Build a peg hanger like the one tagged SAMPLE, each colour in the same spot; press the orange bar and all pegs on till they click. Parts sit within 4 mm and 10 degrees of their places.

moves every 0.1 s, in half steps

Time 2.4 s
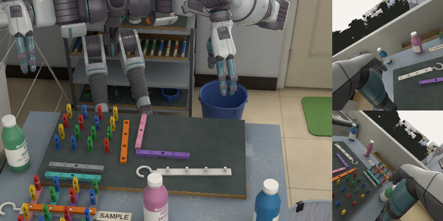C538 R393728609500600501525501403119t521486652i530630654m506630655e298736674 L540738591500600500475500597119t522514652i530370654m506370654e597740695

hold
Li499500500m500502500
Li497500500m500524498
Li494500500m500554482
Li493500499m502567454
Lm503549448
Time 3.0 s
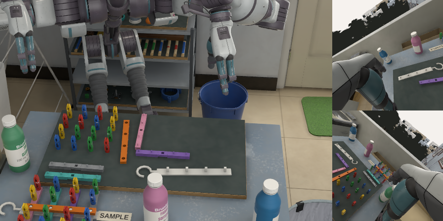C538 R393728609500600501525501403119t521486652i530630654m506630655e298736674 L540738591500600500475500597090t522514652i523373654m507435623e597740695

Lm502522462
hold
Lm500502492
Li499501500m500500495
R497498500 L497498494500494500500t500497501i500504500
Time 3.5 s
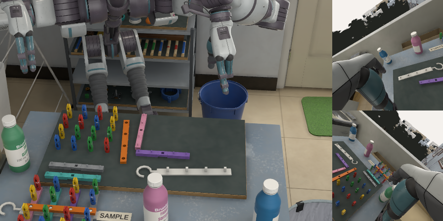C538 R393728609500600501525501403119t521486652i530630654m506630655e298736674 L540738591500600500475500597082t522514652i522377655m508446594e597740695

R492498500 L490494484500484500500t500493501i500507500
R484496501 L482492473500474500500t500490501i500507499
R477494502 L475492466500464500500t500489501i500507499
R475494502 L472494460500458500500t500490500i500507499e451470450
R476494501 L472498457500456497500t500490500i500508500e451454458
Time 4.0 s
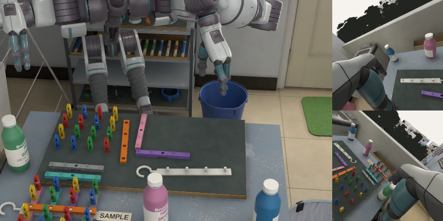C538 R388727609500600501525501403119t521486652i530630654m506630655e296737677 L534737583499600501447499585061t522499653i522389655m508446594e588735685

R476492501 L474498459500458497500t500489500i500510500e451432470
R476492504 L474496459499458499500t500489500i500511500e447428471
R476492504 L474498459499456499500t500489500i500511500e441432471
R476492501 L474500459499456499500t500490500i500511500e433438465
R476494501 L474510459499458499500t499490500i500511500e431452464
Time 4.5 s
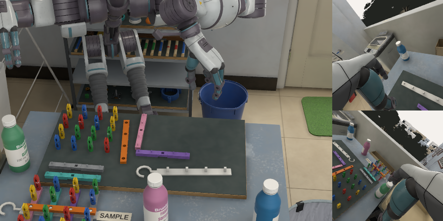C538 R382724610500600501525501403119t521486652i530630654m506630655e294738680 L527737572499600500417499556036t522483653i522406655m508446593e573718676

R476492501 L472518457499458499500t500491500i501511500e428466461
R476492501 L475534460499458499500t500490500i500505500e427472459
R477494502 L477548461499458499500t500490500i500505500e430488459
R477494502 L478560463499460499500t500497499i500505499m500500499e431494461
R476492501 L479568467500464500500t501484496i503521495m500500497e437502464
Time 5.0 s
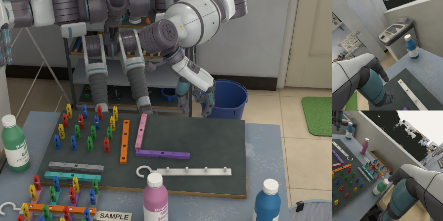C538 R375722610500600501525501403119t521486652i530630654m506630655e292739683 L520749561500600500402500521019t521471653i523417654m508446593e553712666

R475492502 L482570473500468500500t500499500i500502500m501500500e447508471
R476492504 L488574479499472499500t500499501m500500501e455520468
R477492502 L490576481499476499500t500493499i500503499m500500499e465532470
R477492502 L492578486500478500500t500501501i500496501m500500501e474542473
R476492501 L493578487500480500500e478546474
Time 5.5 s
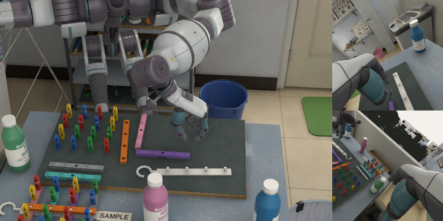C538 R368720611500600500525500403119t521486652i530630654m506630655e291741686 L517770556500600500400500496009t522464653i524422654m509446592e542719658

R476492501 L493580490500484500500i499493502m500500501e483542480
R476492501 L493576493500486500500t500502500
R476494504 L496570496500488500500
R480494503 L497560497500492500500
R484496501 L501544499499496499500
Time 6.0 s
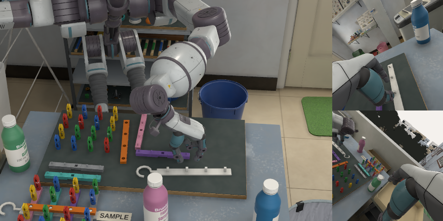C538 R362718611500600500525500403119t521486652i530630654m506630655e289742688 L516788554500600500401500485015t521467653i523417655m509446593e539731653

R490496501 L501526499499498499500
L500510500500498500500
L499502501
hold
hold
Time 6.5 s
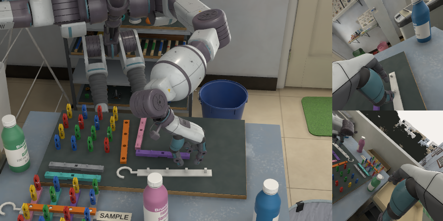C538 R361718612500600501525501403119t521486652i530630654m506630655e289742689 L516791554500600499401500484015t521467653i523417655m509446593e539733653

hold
L480498500501500499500
L459496501e469490494
Re500502500 L442498501503502500500e456476489
L438498499e451480489
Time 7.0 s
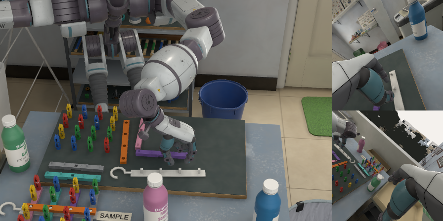C538 R361718612500600501525501403119t521486652i530630654m506630655e289742689 L507790554500600501401501485015t521467653i523417655m509446593e533730652

L446504499e461496491
L462502498
L480506500
R503498500
hold
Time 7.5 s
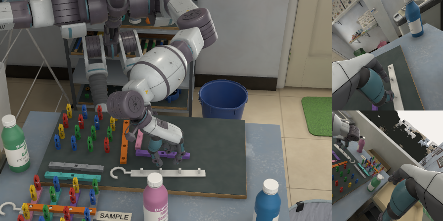C538 R362718612500600501525501403119t521486652i530630654m506630655e290742688 L500791554501600501401501484015t521467653i523417655m509446593e526730650

hold
L482500498
L466498497
L472500497
L490500498
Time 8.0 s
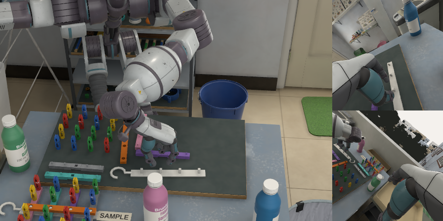C538 R361718612500600501525501403119t521486652i530630654m506630655e290742688 L495791554501600501401501485015t521467653i523417655m509446593e523731649

hold
L503500500499500501500
L500500500
hold
hold
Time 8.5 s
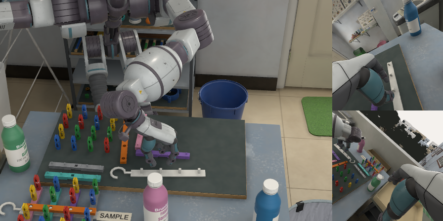C538 R361718612500600501525501403119t521486652i530630654m506630655e290742688 L495791554500600501401500485015t521467653i523417655m509446593e523731649

hold
L500522500t500496500i500504500
L500540500t500495500i501506500
L501538499t500495500i501506500
L501522499t500496500i501506500e501502501
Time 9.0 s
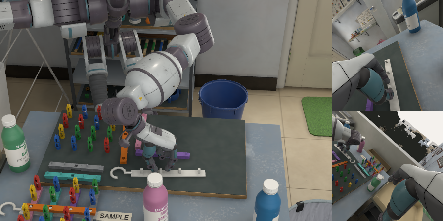C538 R362718611500600501525501403119t521486652i530630654m506630655e290742688 L495797554500600501401500485007t522462653i524423655m509446593e524734649

L500510500t500496500i500506500e499496501
Lt500496500i501505500e499504499
Lt500496500i501506500
Lt500496500i501506500
Lt499496500i500506500
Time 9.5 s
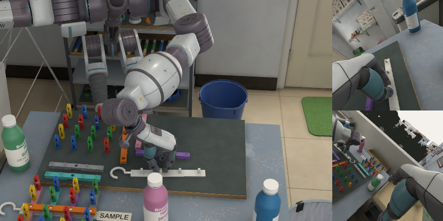C538 R362718612500600501525501403119t521486652i530630654m506630655e289742689 L495798554500600501401500484000t522458653i525430656m509446593e523734649

Lt500498499i500504498
Lt500493497i501508496m500500497
Lt501487495i502513494m500501496
Lt502486496i503514495
Li502513495m500500496
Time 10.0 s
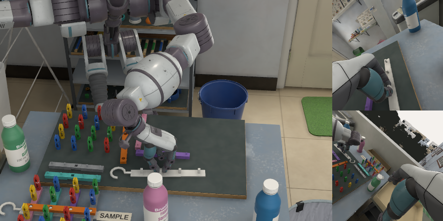C538 R362718612500600501525501403119t521486652i530630654m506630655e289742689 L495798554500600501401500484000t521456652i525433654m509447589e523734648

Lm500500496
L500502500m500500496
Lm500500496
L500498500
L500494500m500500496
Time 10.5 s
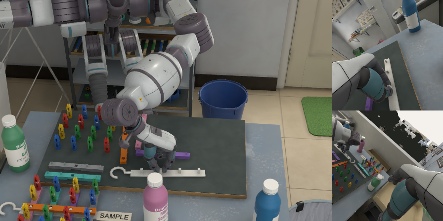C538 R362718612500600501525501403119t521486652i530630654m506630655e289742689 L495798554500600501401500485000t521456653i525433654m509446583e524734649

L504480504500502500500
L511460514500508500500m500499497
L529452533500518500500e566454528
L550454557500528500500e607446547
L567466575500536500500m500499499e628432568
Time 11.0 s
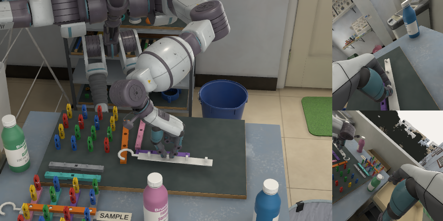C538 R361718612500600501525501403119t521486652i530630654m506630655e289742689 L503788563501600500400501501000t521456653i525433654m509445580e537725654

L574484585501542501500e632434581
L568502582503540503500e622458580
L560526570503534503500e606490570
L544542552501526501500e578510549
L524546527501516501500e545516526
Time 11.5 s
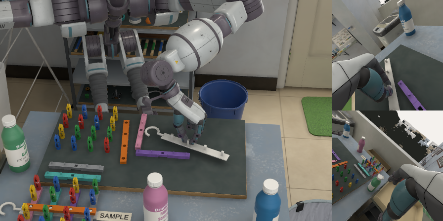C538 R362718612500600500525500403119t521486652i530630654m506630655e289742689 L519793581500600500405500532000t521456653i525433654m509444579e567717673

L510538510e517516506
L503526503503502500500e504510499
L500514500
hold
hold
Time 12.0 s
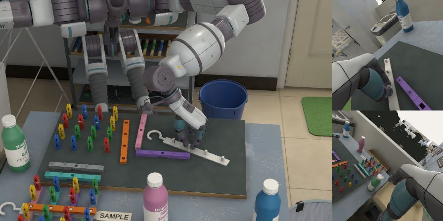C538 R361718612500600501525501403119t521486652i530630654m506630655e289742689 L519798581500600501406500534000t521456653i525433654m509444579e569719673

hold
hold
L500498500t501493498i501506498
Lt499500500i500501500
Lt500501500i500499500
hold
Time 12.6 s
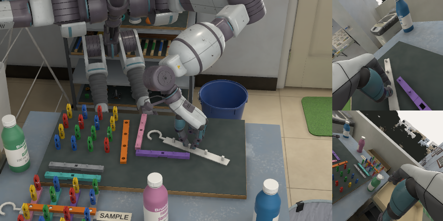C538 R362718612500600501525501403119t521486652i530630654m506630655e289742689 L519798581500600501406500534000t521457653i525431655m509444579e569719673

L500498500t501501500i500499500
L500494500i500499500
L500482500t500505500i499495500m500500501
L500474500t500509500i498489500m500499504
L500468500t500511500i498486500m500500506
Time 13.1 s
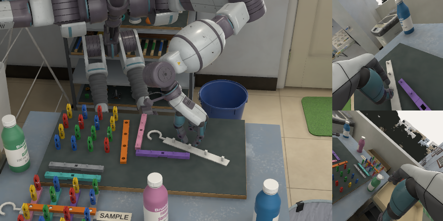C538 R362718612500600501525501403119t521486652i530630654m506630655e289742689 L519793581500600501406500534009t521464653i524424655m509444581e570718674

L501470501t500511500i498487500m500504507
L500480500t500506500m500502508
Lt500502500i499496500m500499505
Li500498500m500498505
Lm500500503
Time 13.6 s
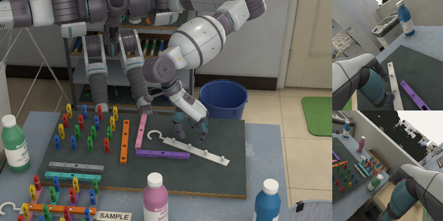C538 R362718612500600501525501403119t521486652i530630654m506630655e289742689 L519790581500600501406500534022t521471653i522413655m509445591e570716675

Lm500500502
Lt500505501i500494501m499500505
Lt500517502i500483502m499498523
Lt500531501i501468500m497473550
Lt501532499i506467498m497434555
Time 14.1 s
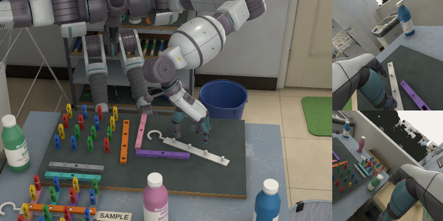C538 R362718612500600501525501403119t521486652i530630654m506630655e289742689 L519790581500600501406500534062t521493655i523388656m507434631e570716675

Lt500527497i507478498m498436537
Lt500515497i506488498m500453512
Lm501478500
hold
hold
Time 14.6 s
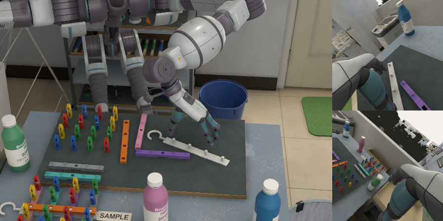C538 R362718612500600501525501403119t521486652i530630654m506630655e289742689 L519790581500600501406500534119t521513652i530370653m506370654e570716675

hold
L497500500500508500500t500493501i500502501m500503500
L493498498500518500500t500489501i500506501m500507500e507492510
L490496496500526500500t500487501i500509501m500510500
L487496493499532501500t500489500i500510500m500511500
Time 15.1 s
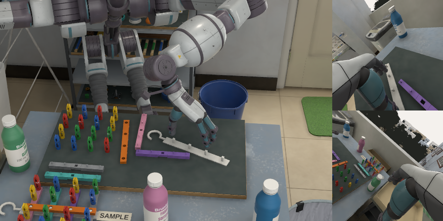C538 R361718612500600501525501403119t521486652i530630654m506630655e289742688 L517789580501600501412500547102t521501653i530378655m506378654e571716676

L486498491499536501500t500489500i500510500m500511500
L487500493500536500500t500489500i500510500m500511500
L487500493500534500500t500489500i500510500m500511500e517500514
L486500491499536501500t500489500i500510500m500511500e518500516
L486498491499536501500t500489500i500511500m500511500e521506516
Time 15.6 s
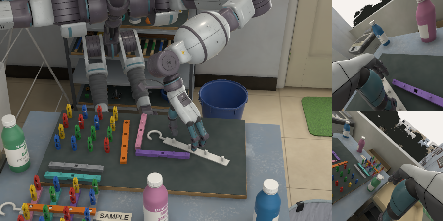C538 R361718612500600501525501403119t521486652i530630654m506630655e289742689 L513789578501600501433500574069t521485653i530394655m506395654e575716680

L487500493499536501500t500490500i500511500m500511500e520508514
L487502493499536501500t500491500i500511500m500511500
L486502491499534501500t500492500i500511500m500511500
L486500491499534501500t500501500i500501500m499500500
L486500491500536503500t500496499i500504499m500501499
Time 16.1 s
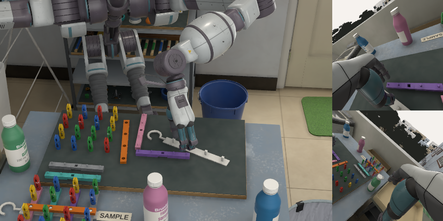C538 R361718612500600501525501403119t521486652i530630654m506630655e289742689 L510789576501600500462500592047t521475653i530407655m506407654e580719683

L487502493500536503500t500501500i500503500m500502500e515512510
L489504491499534501500t500501500i500501500m500500501e514512509
L489504491499534501500t500496500i500503500m500502500e513514507
L487506493500536503500t500500501i500501500m500501500e511514506
L487506493501534501500t500499500e511520503
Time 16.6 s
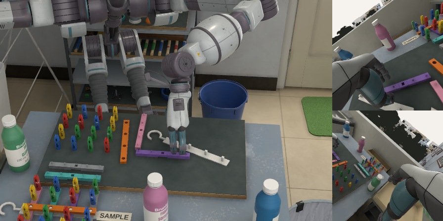C538 R362718612500600501525501403119t521486652i530630654m506630655e289742689 L506790574501600501494499600042t521473653i530411654m506410654e583722685

L487504493499530501500t500494499i500505499m500503499e507520499
L492510494499524501500t500499500i501500500m500499500e507516502
L496510496499518501500t500495499i500503500m500501500
Lt500503501i500498501
hold
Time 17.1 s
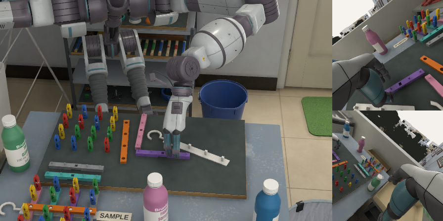C538 R362718612500600501525501403119t521486652i530630654m506630655e289742689 L504792573500600500511500599038t521471653i530413655m506411654e585726685

L499500501
Lt500501500
hold
hold
L500514497
L499528496
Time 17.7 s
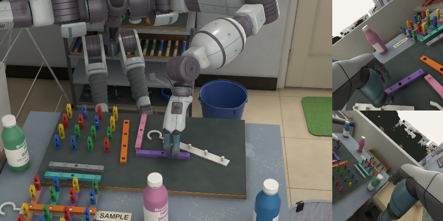C538 R362718612500600501525501403119t521486652i530630654m506630655e289742689 L504793573500600500511500599040t521472653i530412655m506411654e585727684

L500532497
L500524500
L500520500
L500516500
L500510500
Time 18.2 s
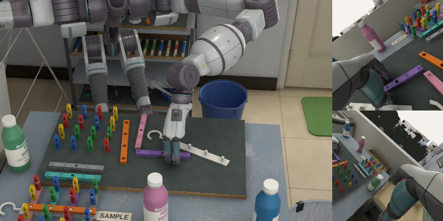C538 R362718612500600501525501403119t521486652i530630654m506630655e289742689 L504799572500600500511500599040t521472653i530412655m506411654e585730683

hold
L500510500
hold
Lt500498500i500503500m500501501
L500506500t500495500i500506500m500504500e499492501
L500502500m500505500e499492501
Lt500495500i500507500m500505500
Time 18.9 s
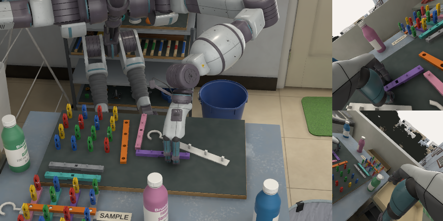C538 R361718612500600501525501403119t521486652i530630654m506630655e289742688 L504799572500600500511500599032t521468653i530415655m506415654e585729683

L501502501t500496500i500508499m500505500
L501502501t500496500i500508499m500505500
Lt500496500i500508499m500505500
Lt500496500i500505500m500505500
Lt500495500i500504500m500505500
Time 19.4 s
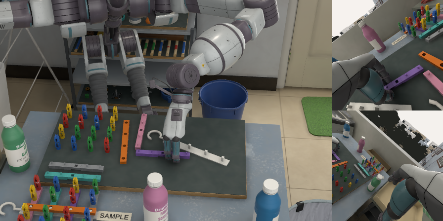C538 R361718612500600500525500403119t521486652i530630654m506630655e289742688 L504799572500600500511500599020t521465654i530425655m506423655e585729684

Lt500494500i500505500m500505500
Lt500493500i500505500m500505500
L501502499500500500500t500495499i500500499m500505500
Lt500498499i500499500m500505500
Lt500491498i500505499m500501499
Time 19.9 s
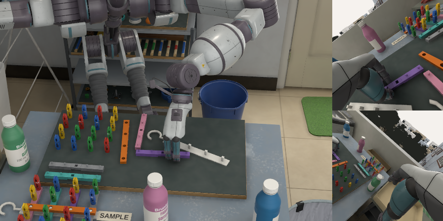C538 R361718612500600501525501403119t521486652i530630654m506630655e289742688 L504799572500600500511500599015t522463654i530426655m506428655e585729683

Lt501483495i500511497m500503497
L500502500t502476493i499515495m500505497
Lt502476493m500507497
Lt502477493
hold
L501500499m501507497
L500492500
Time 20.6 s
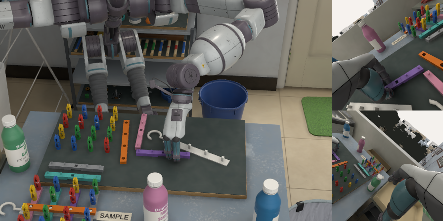C538 R361718612500600501525501403119t521486652i530630654m506630655e289742688 L504799572500600501511500599012t521461654i529428655m506428654e585729684

L503480500500496500500
L517468503500480500500
L532464508500464500500
L545472512500450500500e500470511
L555482514501442499500e497470508
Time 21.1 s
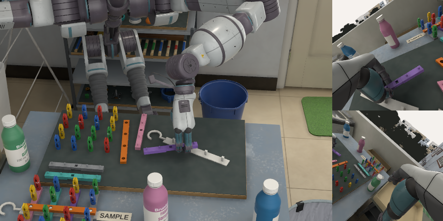C538 R362718612500600501525501403119t521486652i530630654m506630655e289742688 L512791574499600500480500598012t521461654i529428655m506428654e585724686

L559490515501440499500e494472506
L559496515501440499500e492480500
L558500516500438497500e490486496
L556502515500438497500e486486491
L554504515501442499500e483486488
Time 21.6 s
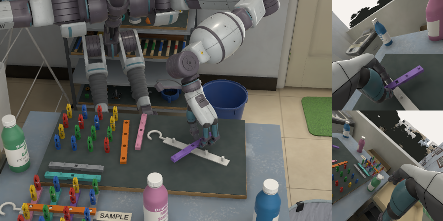C538 R362718612500600501525501403119t521486652i530630654m506630655e289742689 L528791578499600500430500572012t521461654i529428655m506428654e584720687

L548504512503448497500
L539504509503460497500
L527508507501472499500
L514506503501486499500
L503502500
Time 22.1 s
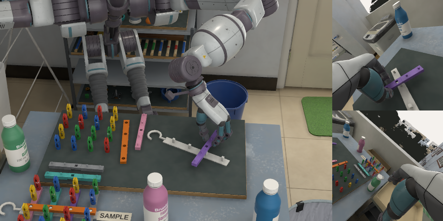C538 R362718612500600501525501403119t521486652i530630654m506630655e289742689 L536792580500600500414499550012t521461654i529428655m506428654e582719685

hold
hold
L500508500496502499500
L500516500492502497500
L500520500
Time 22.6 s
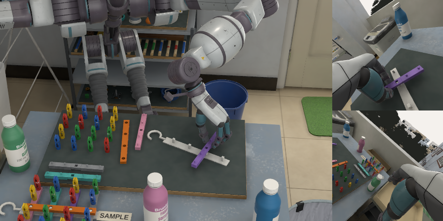C538 R362718612500600501525501403119t521486652i530630654m506630655e289742689 L536794580501600497414502551012t521461654i529428655m506428654e583720685

L499520501
L499524501
L500526500e501506499
L500516500
hold
